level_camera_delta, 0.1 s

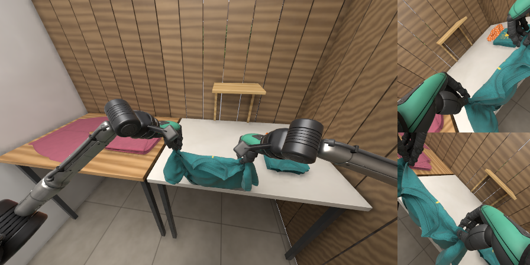R 145 319 323, -3 99 16, -16 -16 97, 0, tips 20 45 122, 23 60 126, 3 56 125, -13 50 121, -27 52 109. L -83 294 360, 7 99 15, -45 17 -88, 0, tips 15 -50 122, 22 -57 127, 1 -50 126, -12 -47 122, -27 -49 109. Base. Camera 1342, -1 54 84, 100 2 0

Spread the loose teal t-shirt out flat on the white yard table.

R500500500t500529484i498476490m502489494r500500500 L500500500t505470481i498527487m503512493l500500500 B500500500
